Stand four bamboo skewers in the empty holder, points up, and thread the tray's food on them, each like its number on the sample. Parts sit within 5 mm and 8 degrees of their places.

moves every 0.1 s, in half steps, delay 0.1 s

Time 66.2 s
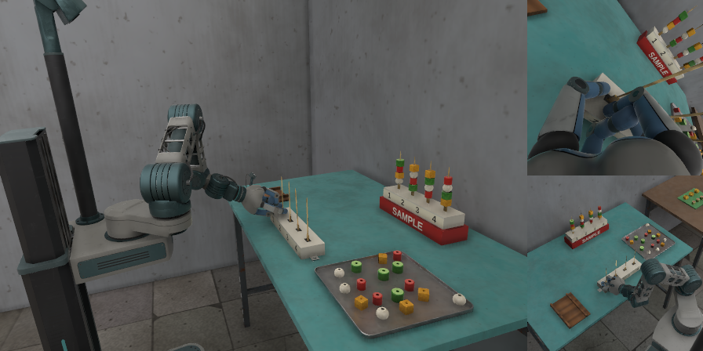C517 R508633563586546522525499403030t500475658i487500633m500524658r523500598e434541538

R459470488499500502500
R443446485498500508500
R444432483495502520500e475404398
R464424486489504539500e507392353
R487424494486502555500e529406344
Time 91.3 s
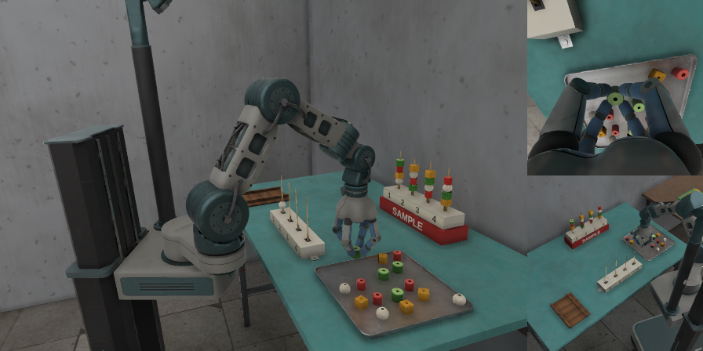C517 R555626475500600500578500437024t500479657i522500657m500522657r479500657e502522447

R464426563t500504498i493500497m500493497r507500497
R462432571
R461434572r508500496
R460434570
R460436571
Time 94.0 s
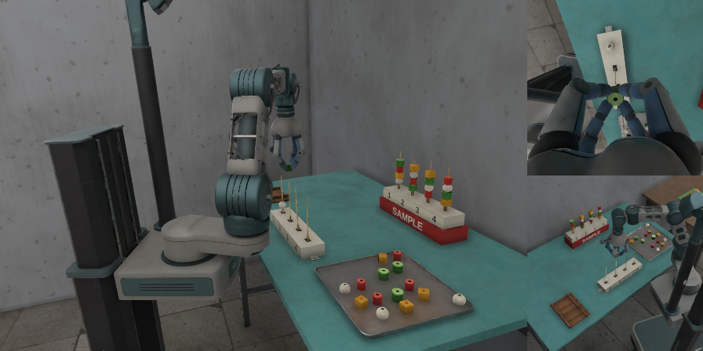C517 R515584545500600500578500437024t500479656i521500657m500522657r479500657e492517476

R500542500
R500542500
R500548500
R501556498
R501570498e501518507
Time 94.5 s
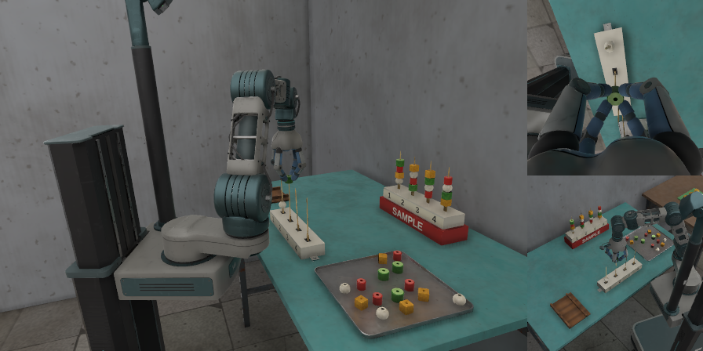C517 R515597545500600500578500437024t500479656i521500657m500522657r479500657e492518477

R499584497
R499588497
R500584500
R500566500
R499544497
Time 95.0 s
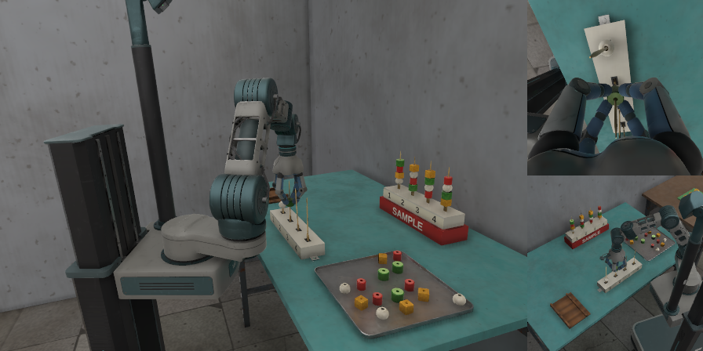C517 R515616544500600499578500437024t500479656i521500657m500522657r479500657e494523482

R498522499
hold
hold
hold
R501500498t500502500i496500499m500496499r504500499
R501502498t500499500i500500501m500499500r499500500
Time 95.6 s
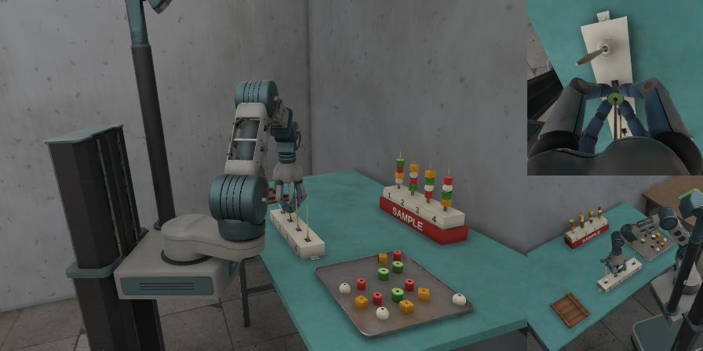C517 R515622544500600500578500437024t500479656i521500657m500522657r479500657e494525483

R500502500t500498500i502500500m500502500r498500500
R500498500t500497500i503500500m500504500r497500500
R500480500i503500499
R500456500t500498500m500502500r498500500
R500426500t500498500i502500500r497500500
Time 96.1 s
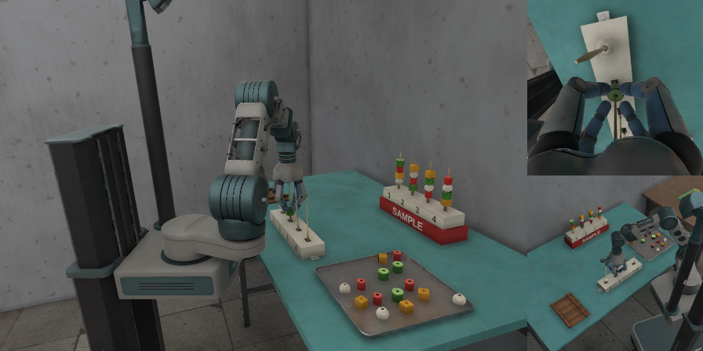C517 R515622544500600500578500437029t500477657i524500657m500525657r477500657e494524483

R500402500t500497500i502500500m500501500
R503392499
R510394494r498500500
R533418474i501500501
R557446453t500500501
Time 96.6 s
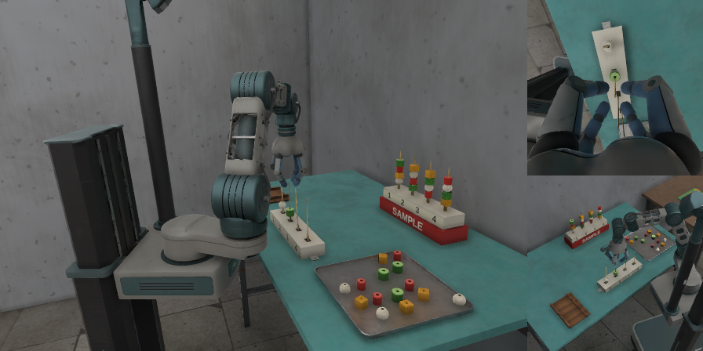C517 R515597544500600500578500437035t500473657i527500657m500527657r473500657e492518476

R576480438
R583506432
R584524430
R583532432
R582538434e526518479
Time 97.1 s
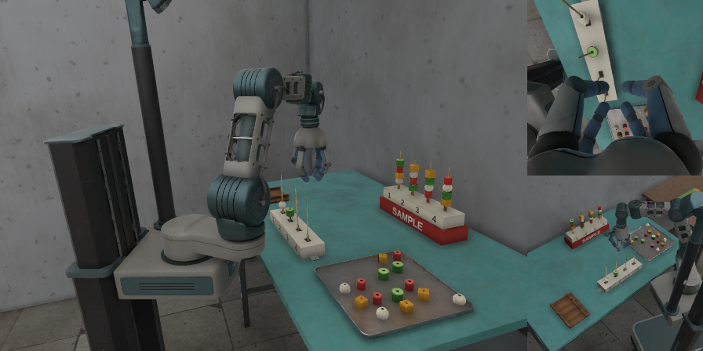C517 R535592528500600500578500437035t500473658i527500658m500527657r472500657e496517468

R580544435
R577546436
R578548438
R578550438
R577550436
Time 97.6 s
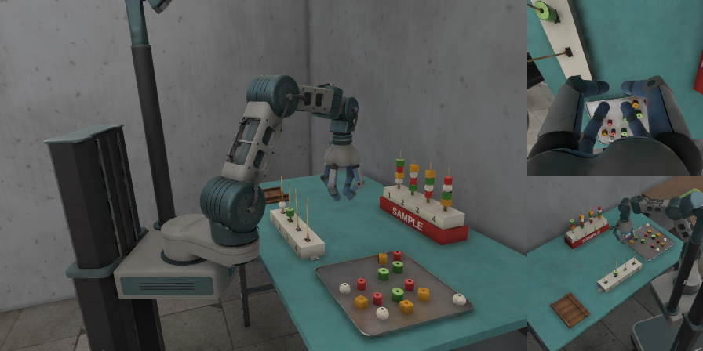C517 R554602513499600500578500437035t500473658i527500658m500527657r472500657e505522464

R577548436
R576548438
R576550438
R575552439
R567556447
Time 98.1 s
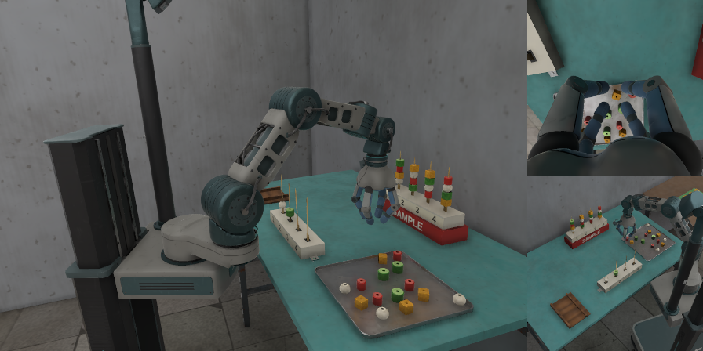C517 R577617495499600500578500437035t500473658i527500658m500527657r472500657e517530461

R554560455
R535556471e529540492
R516544486
R504524496
hold
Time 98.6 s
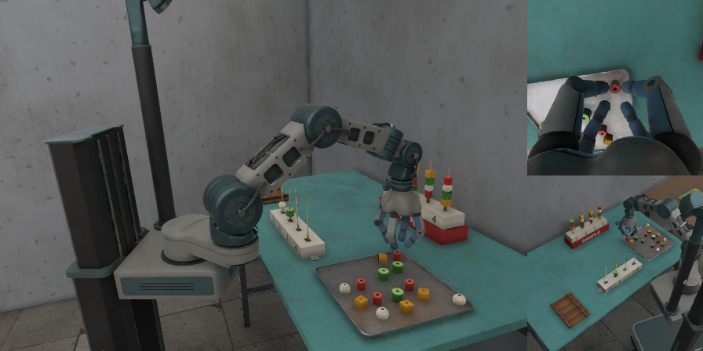C517 R589631484499600500578500437035t500473658i527500658m500527657r472500657e527540459

R499500502
hold
R499502502
R499516502
R497528501
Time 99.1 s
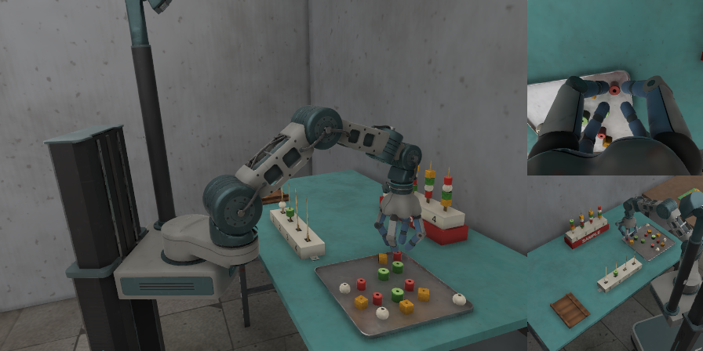C517 R589633485500600500578500437035t500473658i527500658m500527657r472500657e528540459

R498532499
R498528499
R500518500
hold
hold
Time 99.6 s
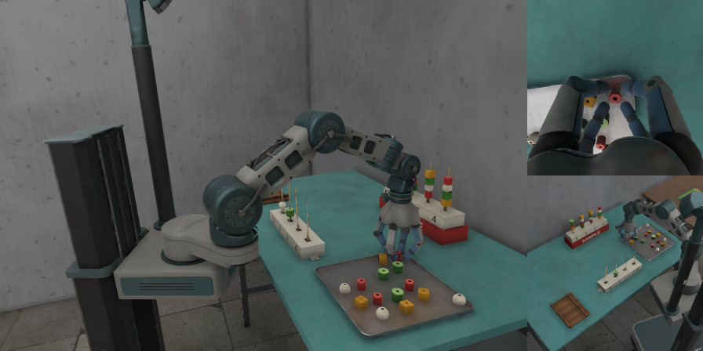C517 R589639485500600500578500437035t500473658i527500658m500527657r472500657e529543460

hold
Rt500506500i494500500m500496501r504500501
hold
Rt500506499m500496500r504500500
Rt500504500i495500500m500494500r506500500
R500500500500498500500t500503499i497500499m500496499r504500499
Rt500505498i492500497m500492497r508500497
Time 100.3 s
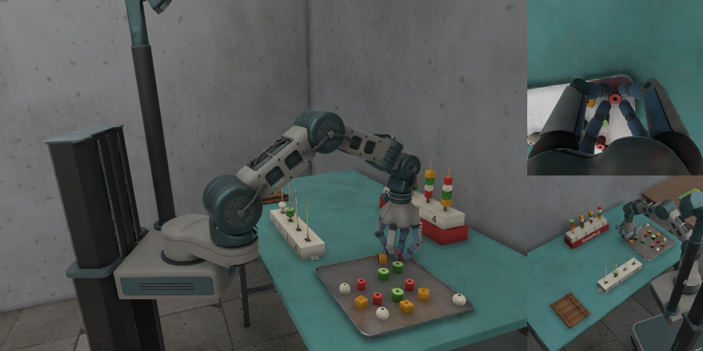C517 R589640485500600500578500437024t500480657i522500658m500523658r477500658e529543460

Rt500502499i497500499m500498499r502500499
Rt500504498i493500497m500493497r506500497
Rt500505498i492500496m500491496r508500496
hold
R500488500
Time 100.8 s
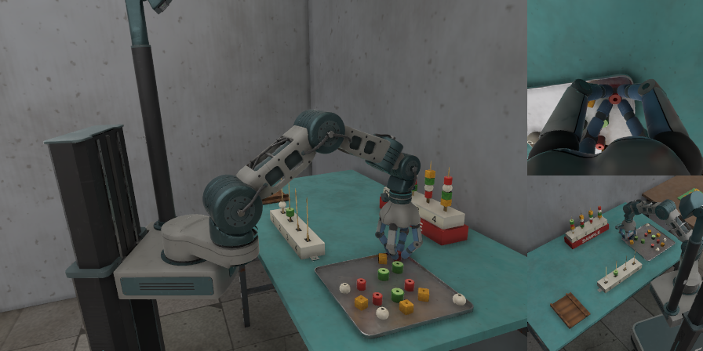C517 R589640485500600500578500438019t500482657i518500657m500520657r480500657e529543460

R500466500r507500497
R494442504
R483418512
R461414523
R439424537
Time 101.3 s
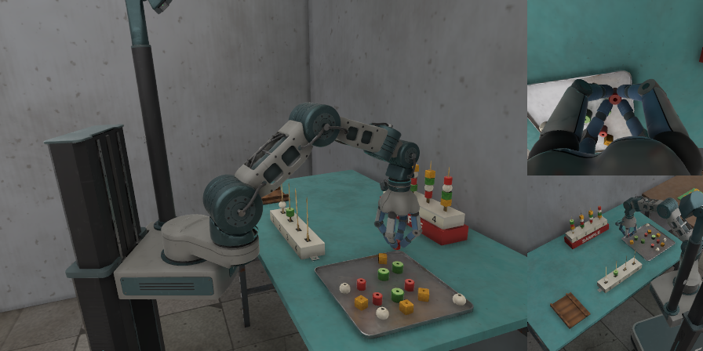C517 R588631485500600500578500438018t500482657i518500657m500519657r481500656e525537459

R424438545
R419442549
R418444548
R418446548e444474496
R418446548e446476495
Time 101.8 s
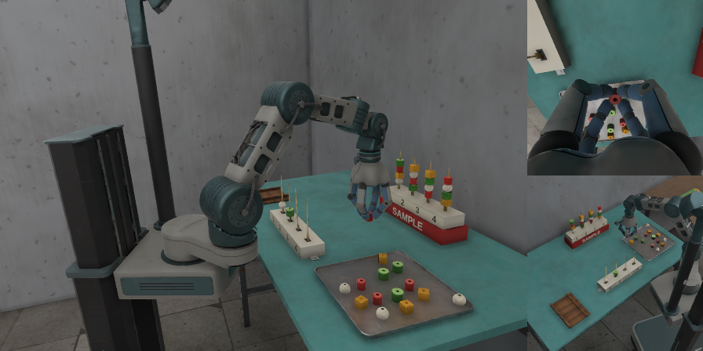C517 R568611497501600500578499438018t500482657i518500657m500519657r481500656e510524460

R418444548
R418444551
R418446551
R417446550
R417448550
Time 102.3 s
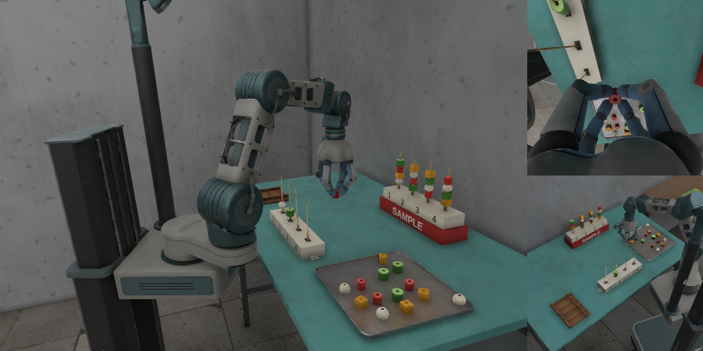C517 R546596510501600500578499438018t500482657i518500656m500519657r481500656e497517459

R416454552
R417462550
R427472544
R445484533
R468492520
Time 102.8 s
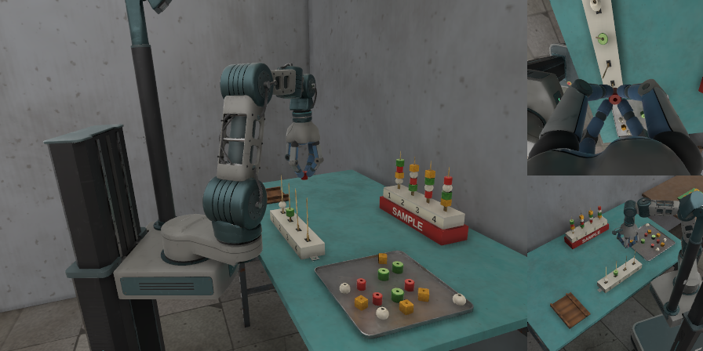C517 R524585522501600500578499438018t500482657i518500656m500519657r481500656e489514460

R487498509
hold
hold
hold
hold
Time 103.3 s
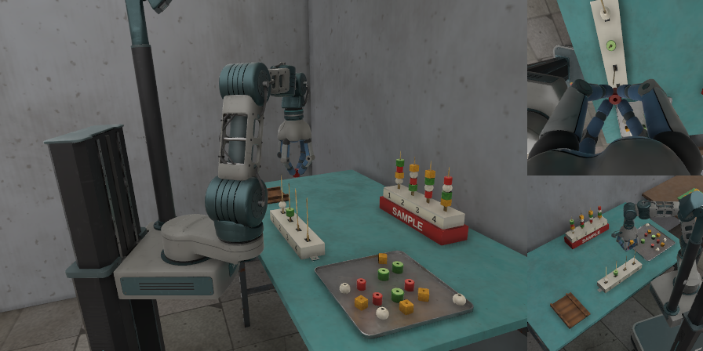C517 R520584525500600500578500438018t500482657i518500656m500519657r481500656e488514461

hold
hold
R496518498500502500500
R495534497
R495542497
R496544498
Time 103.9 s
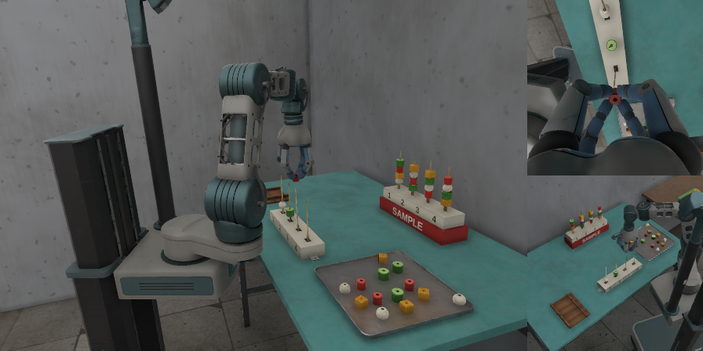C517 R519589525500600500578500437018t500482657i518500656m500519657r481500656e488514461

R498548499
R500556500
R504570502
R505584503
R504588500e511522523
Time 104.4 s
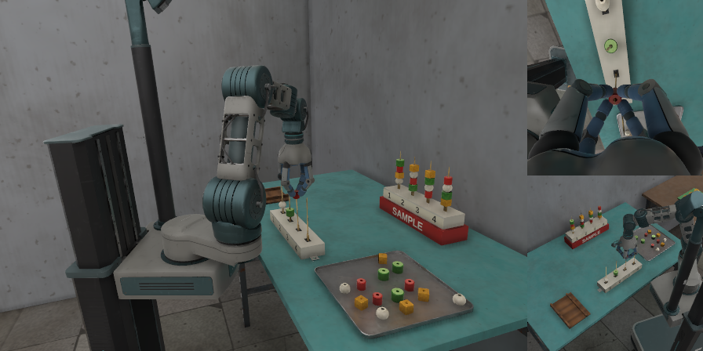C517 R519605525500600500578500437018t500482657i518500656m500519657r481500656e489515463

R503584499
R503566499
R504546502
R502522501
hold
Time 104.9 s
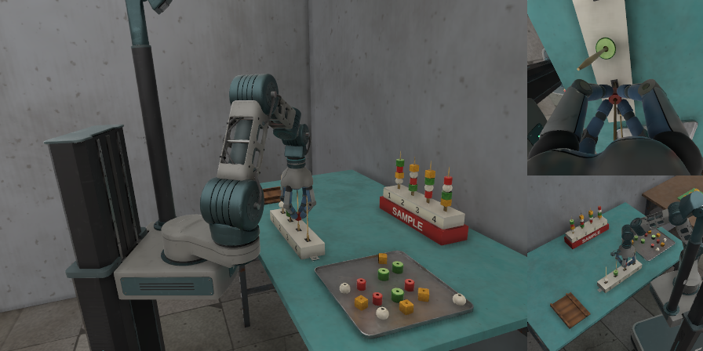C517 R520622525500600499578500437018t500482657i518500656m500519657r481500656e493520470

hold
hold
R500502500i495500498m500494498r505500499
Rt500501499i498500499m500498499r502500499
R500502500t500499500i501500500m500501500r499500500
R501498498t500497500i503500500m500503500r497500500
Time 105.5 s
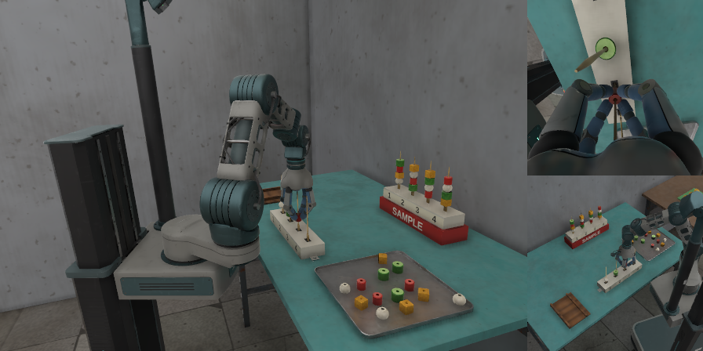C517 R520623525500600500578500437018t500482657i518500657m500519657r480500657e493521470

R501480498t500495500i505500500m500505500r495500500
R500454500t500492500i508500500m500507500r492500500
R499422502m500505500r495500500
R500400500t500496501
R504390497
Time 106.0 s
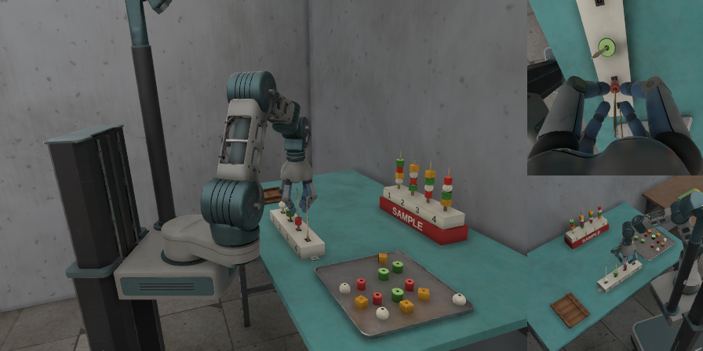C517 R520613525500600500578500437033t500474657i526500657m500526657r473500657e491518466

R511392492
R536420473500498500500
R562456453500494500500r500500501
R581496438499488502500
R584524435497484501500
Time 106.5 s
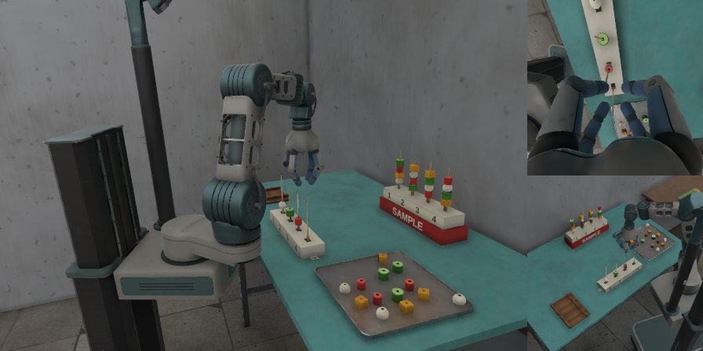C517 R527591520500600501579500439035t500473658i528500657m500527657r473500657e490514459

R583544437498482499500
R581552438501480498500
R578558438500480500500
R576560442500480500500e539528493
R575562444499482497500
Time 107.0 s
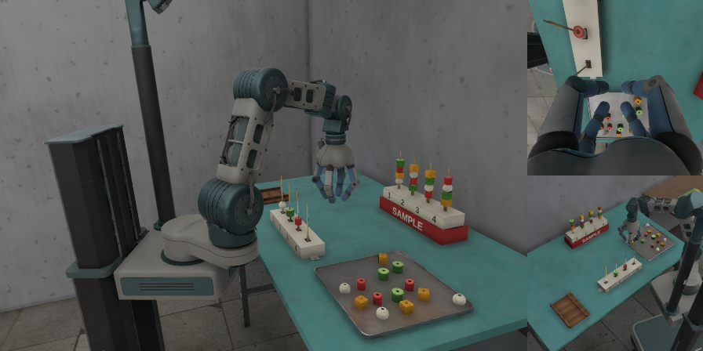C517 R549602503499600500588501453035t500473658i528500657m500527657r473500658e498518457

R574562441499482497500
R574562441501480498500
R573564443501482498500
R564568449501484498500
R554568460498488499500
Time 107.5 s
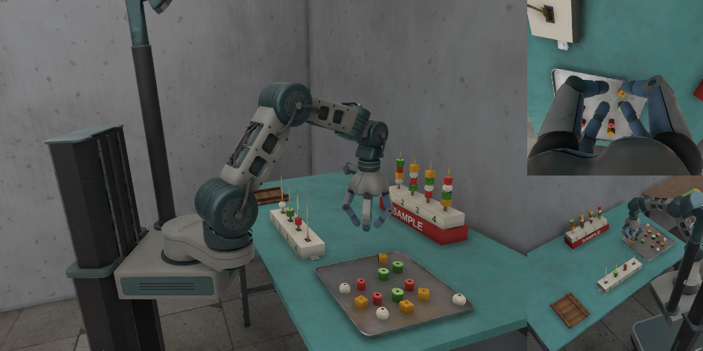C517 R569618488499600500595501469035t500473658i528500657m500527657r473500658e511526455

R534560477499492497500
R514548489
R504526497
R501508498
R500500500500500500500
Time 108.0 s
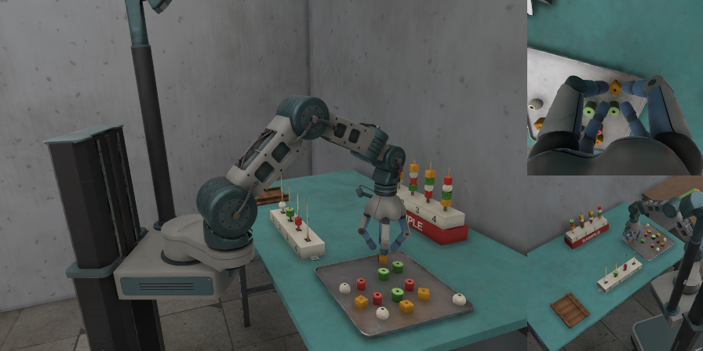C517 R577632482500600500597500475035t500473658i528500657m500527657r473500658e520533455

hold
R501502503
R501514503500502500500
R499528502500504500500
R500532500500504500500
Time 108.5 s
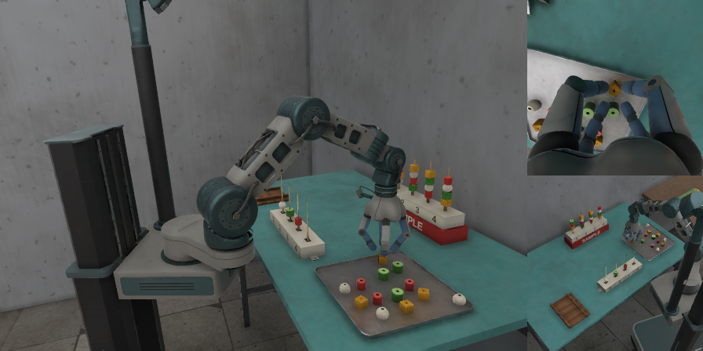C517 R577633482500600500597500475035t500473658i528500657m500527657r473500658e520534456

R500528500
R498516499
hold
R500500500
hold
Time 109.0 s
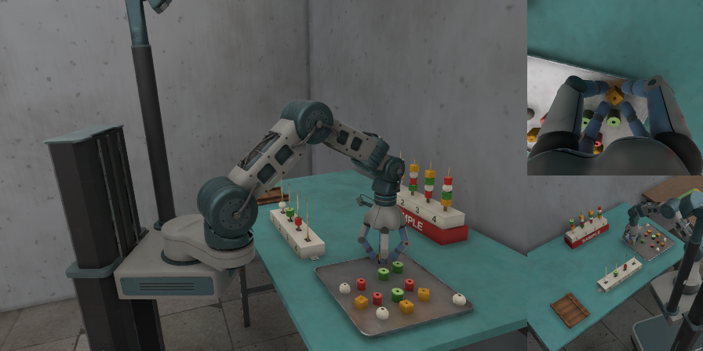C517 R577639482500600500596500473035t500473658i528500657m500527657r473500658e522536457

Rt500505500i496500501m500496501r506500500
hold
Rt500505500m500495501r506500500
Rt500505500i495500500m500494500r505500500
Rt500502500i497500499m500496499r503500499
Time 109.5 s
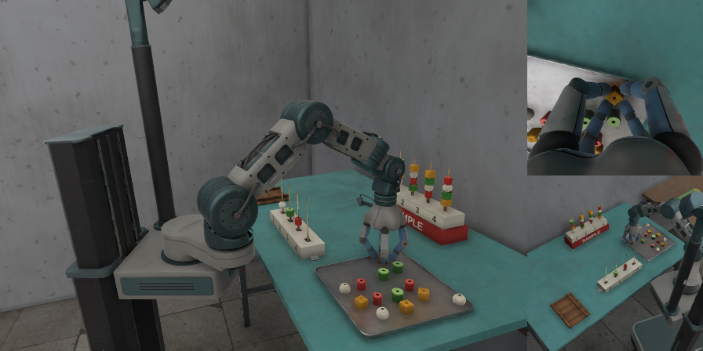C517 R577639482500600500596500473026t500478658i524500658m500523658r478500658e522536457

Rt500505498i492500497m500492497r508500497
Rt500502499i497500499m500496499r503500499
Rt500505498i494500497m500493497r507500497
R500496500m500493497
R500482500i494500497r507500497
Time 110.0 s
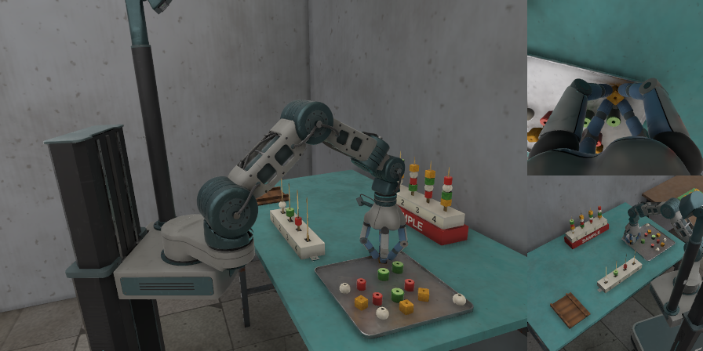C517 R577639482500600500596500473020t500480657i521500657m500520658r481500657e522536457

R499460502i494500498m500493497
R492436503500498500500
R482418509500496500500e463468488
R462416517500488500500i494500497r507500497
R444422526499480502500t500505498i493500497m500492496r508500496
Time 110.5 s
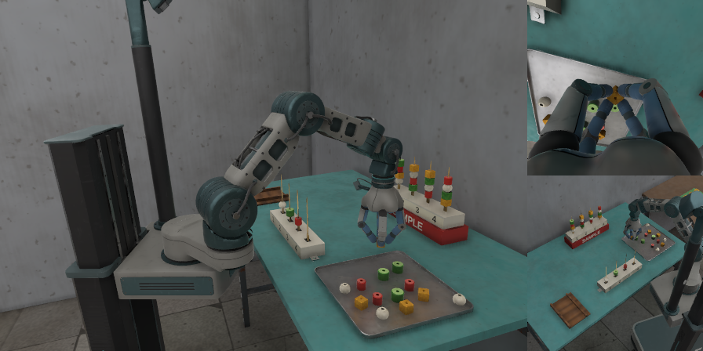C517 R575624483500600500597500475019t500481657i520500657m500519657r482500657e517531455

R432430533499476502500i492500497r509500496
R429434534499474502500
R427436533500474500500
R427436533499474502500
R427436535499476502500
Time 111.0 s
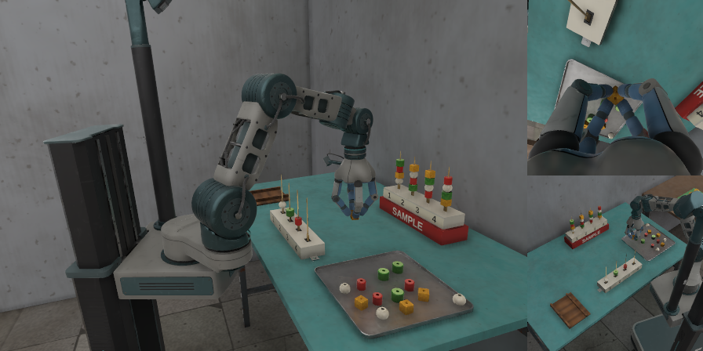C517 R557606491501600500600499498018t500481657i520500657m500519657r482500657e501520453

R428436536501476503500
R427438535501474503500
R426440536499474502500
R426446536500478500500
R428454536500482500500
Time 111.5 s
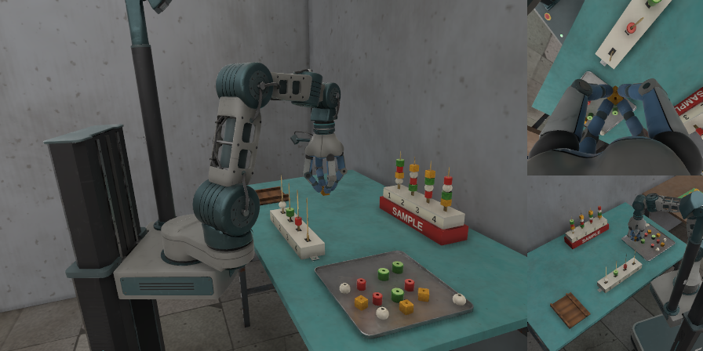C517 R537590500501600500598499521018t500482657i519500657m500519657r482500657e488514449

R444470528499488502500
R461486520
R481496511
R492498503
hold
